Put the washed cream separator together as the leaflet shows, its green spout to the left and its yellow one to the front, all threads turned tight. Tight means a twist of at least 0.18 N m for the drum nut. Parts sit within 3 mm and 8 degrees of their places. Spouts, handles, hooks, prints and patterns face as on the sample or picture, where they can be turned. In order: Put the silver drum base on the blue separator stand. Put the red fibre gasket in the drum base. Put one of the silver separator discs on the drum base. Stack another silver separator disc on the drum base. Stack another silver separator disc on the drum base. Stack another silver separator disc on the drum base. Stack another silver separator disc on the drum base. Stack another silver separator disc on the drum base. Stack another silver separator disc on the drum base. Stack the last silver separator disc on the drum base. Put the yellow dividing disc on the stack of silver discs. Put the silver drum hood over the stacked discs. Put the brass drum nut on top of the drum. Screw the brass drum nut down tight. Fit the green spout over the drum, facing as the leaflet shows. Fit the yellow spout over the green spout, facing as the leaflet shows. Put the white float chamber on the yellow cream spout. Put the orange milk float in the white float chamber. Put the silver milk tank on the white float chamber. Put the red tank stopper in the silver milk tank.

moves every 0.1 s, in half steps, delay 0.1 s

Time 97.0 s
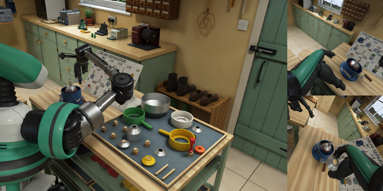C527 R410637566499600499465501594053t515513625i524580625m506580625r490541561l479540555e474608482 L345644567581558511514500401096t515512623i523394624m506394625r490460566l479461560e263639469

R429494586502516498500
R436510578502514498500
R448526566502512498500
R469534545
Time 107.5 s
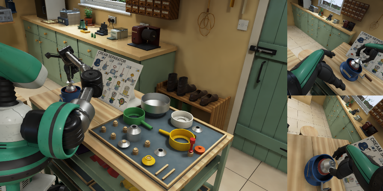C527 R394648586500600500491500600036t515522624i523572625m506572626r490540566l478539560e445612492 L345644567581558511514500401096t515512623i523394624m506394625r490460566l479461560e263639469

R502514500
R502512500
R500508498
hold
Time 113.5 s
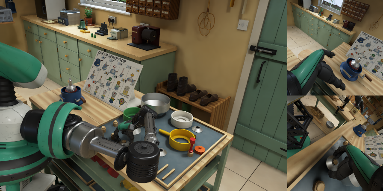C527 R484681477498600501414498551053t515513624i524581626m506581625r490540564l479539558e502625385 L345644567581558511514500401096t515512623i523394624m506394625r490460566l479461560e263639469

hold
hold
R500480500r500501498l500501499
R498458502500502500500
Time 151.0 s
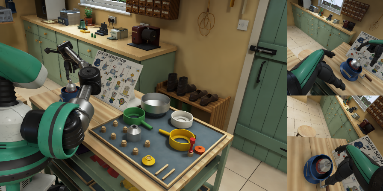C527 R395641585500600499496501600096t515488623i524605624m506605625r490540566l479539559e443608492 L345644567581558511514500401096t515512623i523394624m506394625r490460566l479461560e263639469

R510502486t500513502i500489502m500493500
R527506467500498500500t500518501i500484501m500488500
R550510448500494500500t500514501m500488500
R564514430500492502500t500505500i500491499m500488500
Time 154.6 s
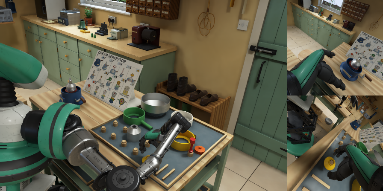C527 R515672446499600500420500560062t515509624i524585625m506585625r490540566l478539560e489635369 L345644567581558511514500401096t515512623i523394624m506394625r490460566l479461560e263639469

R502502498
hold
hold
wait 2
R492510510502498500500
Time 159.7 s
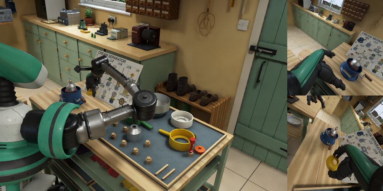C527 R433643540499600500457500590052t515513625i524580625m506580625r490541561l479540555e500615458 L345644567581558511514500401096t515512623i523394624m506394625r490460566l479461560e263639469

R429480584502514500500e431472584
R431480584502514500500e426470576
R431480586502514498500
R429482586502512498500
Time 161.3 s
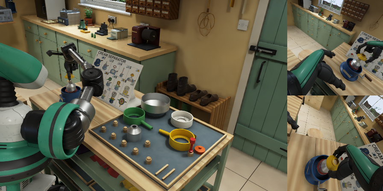C527 R394643585500600500476500597052t515513625i524580625m506580625r490541561l479540555e446610492 L345644567581558511514500401096t515512623i523394624m506394625r490460566l479461560e263639469

hold
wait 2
R504518500502500500500t500507500i499496500l500500499
R506536500504500500500t500509499i499495500m501497500r500501498l500501498
R504540500r500500497
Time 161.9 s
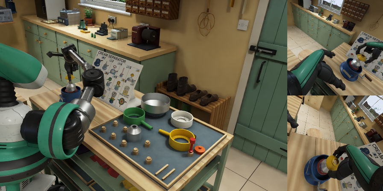C527 R394646585500600501476499597052t515514625i524580625m506580625r490541561l478540555e447611492 L345644567581558511514500401096t515512623i523394624m506394625r490460566l479461560e263639469

R502530500502500500500t501509499i499494499m500496499r500501497l500501498
R498524498l500501498
R498520498r500501498
R500522500
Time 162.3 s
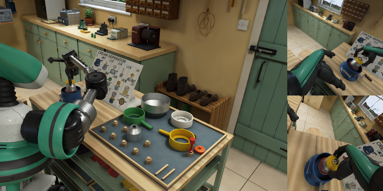C527 R395653585500600502476498597051t515514624i524580625m506579625r490542557l478542552e450614492 L345644567581558511514500401096t515512623i523394624m506394625r490460566l479461560e263639469

R500522500t500507500i499496500m500498500l500500499
R500514500t500502500i500499500m500499500l500499500
Rt500499500i500501500m500501500r500500501l500500501
Rt500499500i500501500m500501500l500500501
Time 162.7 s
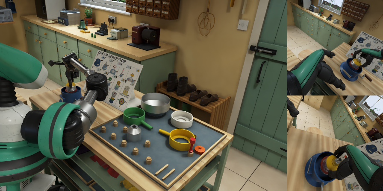C527 R395656585500600502476498597054t515512625i524581625m506580625r490542557l478542552e451616492 L345644567581558511514500401096t515512623i523394624m506394625r490460566l479461560e263639469

Rt500498500i500502500m500502500
Rt500498500i500503500m500503500
Rt500495500i500506500m500506500r500499501l501500501
Rt500495500i500504500r500500502l501499503
Rr500497504l500499503
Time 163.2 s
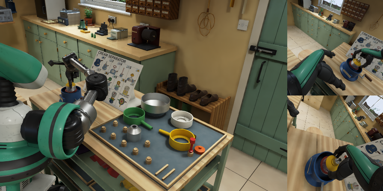C527 R395656585500600502476498597062t515509625i524586625m506585625r490542558l478542553e451616492 L345644567581558511514500401096t515512623i523394624m506394625r490460566l479461560e263639469

Ri500501500r500497504l500498505
Rm500501500r500498504
Rl501499503
Rr500500502
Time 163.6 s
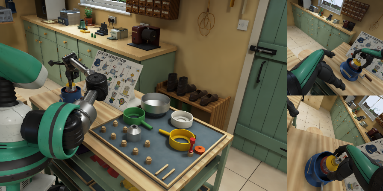C527 R395656585500600502476498597066t515506625i524587625m506587625r490539563l478539558e451616492 L345644567581558511514500401096t515512623i523394624m506394625r490460566l479461560e263639469

hold
Rr500501501l500500501
R502496498r500501501
R502476500
R502450498t500497500i500503500m500503500r500500501e494474496
R508424490500498500500t500493500i500507500m500507500e502464492
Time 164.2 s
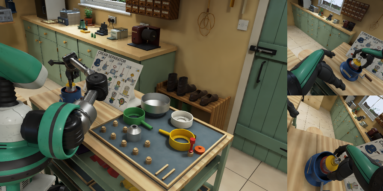C527 R395653586500600502476498597067t515506625i524587625m506587625r491540565l479539560e450613492 L345644567581558511514500401096t515512623i523394624m506394625r490460566l479461560e263639469

R521414479e518462489
R543436459500496500500e559472480
R566462442500494500500e593482469
R578488430498492500500e607498459
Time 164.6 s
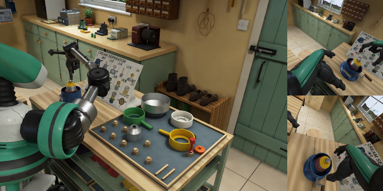C527 R399639581500600503474497597079t515500625i524594625m506594625r491540566l479539560e456608490 L345644567581558511514500401096t515512623i523394624m506394625r490460566l479461560e263639469

R580504426498492502500e605508453
R578514426498492500500e600514445
R576518426498492500500e592516439
R576520426496490500500
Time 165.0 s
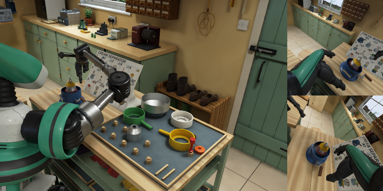C527 R418638564500600503469497595080t515499625i524594625m506594625r491540566l479539560e484609476 L345644567581558511514500401096t515512623i523394624m506394625r490460566l479461560e263639469

R578524428496490500500
R578524428496490500500
R576522428498490500500
R576522428498488500500
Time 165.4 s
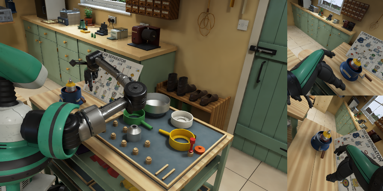C527 R434643548500600502462498593080t515499625i524594625m506594625r491540566l479539560e499615460 L345644567581558511514500401096t515512623i523394624m506394625r490460566l479461560e263639469

R576522428498488500500e549522413
R576524428496490500500e543518407
R576524428496490500500e535516405
R576522428498490500500
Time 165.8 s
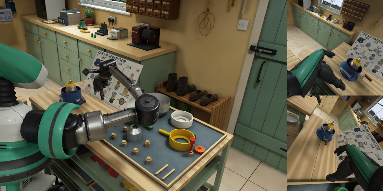C527 R450648533500600502455498589080t515499625i524594625m506594625r491540566l479539560e508619440 L345644567581558511514500401096t515512623i523394624m506394625r490460566l479461560e263639469

R576522430498490500500
R576522430498490500500
R578522430498490500500
R576520430498490500500
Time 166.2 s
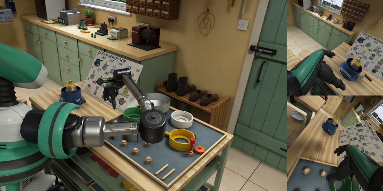C527 R465652520500600501449499586080t515499625i524594625m506594625r491540566l479539560e511623424 L345644567581558511514500401096t515512623i523394624m506394625r490460566l479461560e263639469

R576520430498492500500
R576520430498492500500
R574522430498492500500e484514425
R568522438498494500500e482514437
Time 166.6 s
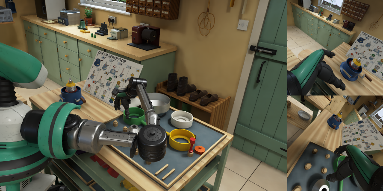C527 R483657502500600501443499582080t515499625i524594625m506594625r491540566l479539560e508626401 L345644567581558511514500401096t515512623i523394624m506394625r490460566l479461560e263639469

R558522448498496500500e484512449
R541524463
R523520481498498500500
R508514492
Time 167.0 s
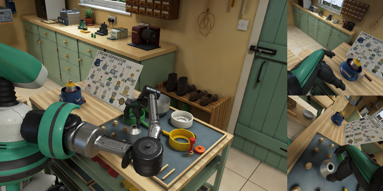C527 R494662492500600500441500581080t515499625i524594625m506594625r491540566l479539560e505628393 L345644567581558511514500401096t515512623i523394624m506394625r490460566l479461560e263639469

hold
R500500500500500500500
hold
hold
hold
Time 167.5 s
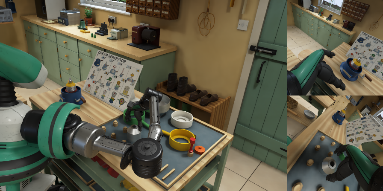C527 R495663492500600500441500580080t515499625i524594625m506594625r491540566l479539560e505628392 L345644567581558511514500401096t515512623i523394624m506394625r490460566l479461560e263639469

hold
R502516502
R504532502
R502540502
R502536500
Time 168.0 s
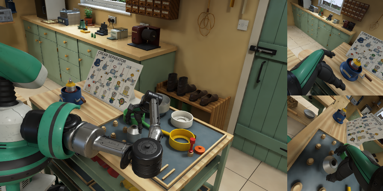C527 R495669492500600500441500580080t515499625i524594625m506594625r491540566l479539560e505628392 L345644567581558511514500401096t515512623i523394624m506394625r490460566l479461560e263639469

R500530500
R500520500
R500510500
hold
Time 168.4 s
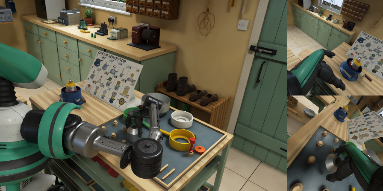C527 R495674492500600500441500580080t515499625i524594625m506594625r491540566l479539560e505628392 L345644567581558511514500401096t515512623i523394624m506394625r490460566l479461560e263639469

hold
Rt500502500i500497500m500497500
Rt500504500i500495500m500495500
Ri500495500m500495500
Rt500504500i500495500m500495500
Rt500503500i500495500m500495500
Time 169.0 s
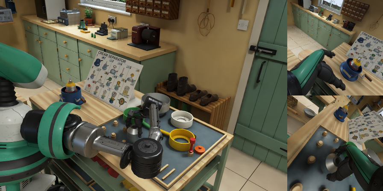C527 R495674492500600500441500580072t515503625i524589625m506589625r491540566l479539560e505628392 L345644567581558511514500401096t515512623i523394624m506394625r490460566l479461560e263639469

Rt500503500i500495500m500495500
Rt500503500i500495500m500495500
Rt500502500i500499500m500499500
Rt500509500i500497500m500497499r499501498l500500498
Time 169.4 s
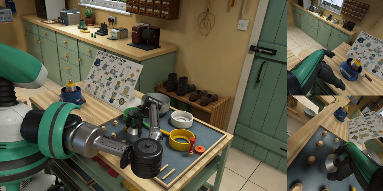C527 R495674492500600500441500580066t515504625i524585625m506585625r491540566l479539560e505628392 L345644567581558511514500401096t515512623i523394624m506394625r490460566l479461560e263639469

Rt500516500i499494500m500494499r500500497l501500497
Rt501518500i499492500m500492499r500500497
Rt501518499i499490500m500491499r500500497l501501497
Rr500500497
Rr500500497l500500498
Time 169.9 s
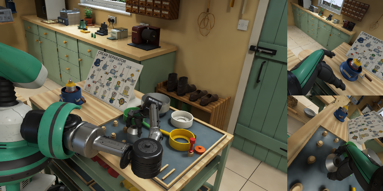C527 R495674492500600500441500580064t515506625i524585626m506585625r490540562l479540556e505628392 L345644567581558511514500401096t515512623i523394624m506394625r490460566l479461560e263639469

Rr500500497l500500498
R500496498
R500482498r500501497l500501498
R500464500
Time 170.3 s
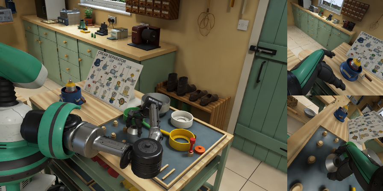C527 R495673492500600500441500580064t515506625i524584626m506584625r490540559l479540553e505628392 L345644567581558511514500401096t515512623i523394624m506394625r490460566l479461560e263639469

R498452500
R496444504r499501499l500501498
R484434515500502498500
R467426531500504498500
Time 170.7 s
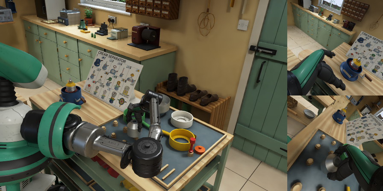C527 R495662493500600500441500581064t515506625i524584626m506584625r490541557l478541551e506627394 L345644567581558511514500401096t515512623i523394624m506394625r490460566l479461560e263639469

R447434546500506500500r500502499
R434446560500506500500
R426460568500508500500
R422470570500508500500
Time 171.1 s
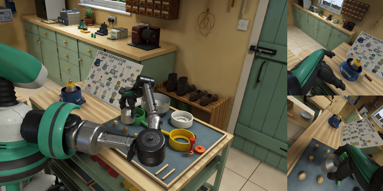C527 R485650502500600500444500583064t515506625i524584626m506584625r490543556l478542551e509625404 L345644567581558511514500401096t515512623i523394624m506394625r490460566l479461560e263639469

R420476570500508500500
R420478572502510500500
R422480572502510500500e495484594
R422482570502510500500e487476592
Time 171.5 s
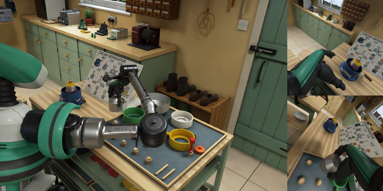C527 R466644519500600500450500587064t515506625i524584626m506584625r490543556l478542551e511621429 L345644567581558511514500401096t515512623i523394624m506394625r490460566l479461560e263639469

R422482572502510500500
R420480572502512500500
R420482572500512500500
R420482572502510500500
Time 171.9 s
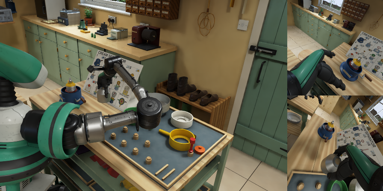C527 R449640535500600500457500590064t515506625i524584626m506584625r490543556l478542551e504616451 L345644567581558511514500401096t515512623i523394624m506394625r490460566l479461560e263639469

R422482572502510500500e447474586
R422480572502510500500e439472582
R422480572502510498500e432470578
R422480572502510500500
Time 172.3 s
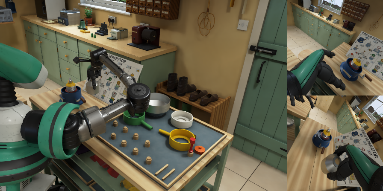C527 R434637549500600499463501593064t515506625i524584626m506584625r490543556l478542551e495612465 L345645567581558511514500401096t515512623i523394624m506394625r490460566l479461560e263639469

R422482572502510500500
R422480574502510500500
R422480574502508500500
R422480574502508500500e392482551
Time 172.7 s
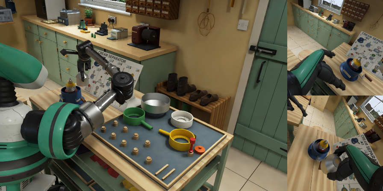C527 R414633567500600499471501596064t515506625i524584626m506584625r490543556l478542551e472607483 L345644567581558511514500401096t515512623i523394624m506394625r490460566l479461560e263639469

R422486574502508500500e381482544
R424496572502506500500e375492534
R442524554504504500500
R465548535504504498500
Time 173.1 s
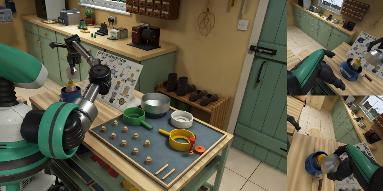C527 R399630580500600499475501597064t515506625i524584626m506584625r490543556l478542551e451605490 L345644567581558511514500401096t515512623i523394624m506394625r490460566l479461560e263639469

R487550520
R500536508
R502520500
hold
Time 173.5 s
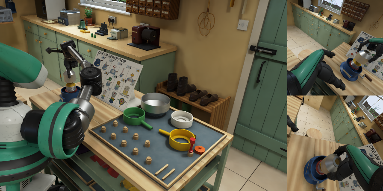C527 R394641585501600500477500597064t515506625i524584626m506584625r490543556l478542551e445609492 L345645567581558511514500401096t515512623i523394624m506394625r490460566l479461560e263639469

hold
hold
hold
hold
hold
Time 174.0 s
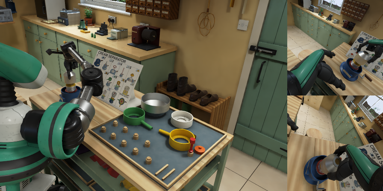C527 R394641585501600501477500597064t515506625i524584626m506584625r490543556l478542551e446609492 L345644567581558511514500401096t515512623i523394624m506394625r490460566l479461560e263639469

R502516500498500504500
R502534502498500508500
R502542502
R500538500
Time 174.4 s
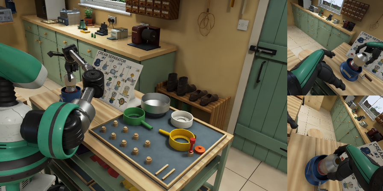C527 R394647586497600500477500597064t515506625i524584626m506584625r490543556l478542551e448613492 L345644567581558511514500401096t515512623i523394624m506394625r490460566l479461560e263639469

R498534498500500502500
R500530498
R502524498e506506502
R500518500t500513499i500493499m500493499e502500500
